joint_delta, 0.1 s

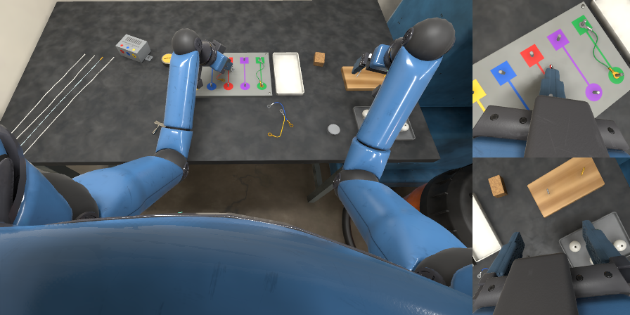R joints 8 30 112 0 -111 0, 629 -291 145, 51 -7 -86, -14 -99 0, 94. L joints 1 25 95 21 -85 -28, 682 146 46, 54 -35 -76, -53 -85 0, 0. Torso joints 520. Camera 88 10 642, 39 7 -92, 17 -98 0

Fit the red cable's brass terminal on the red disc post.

L505497488502512491500
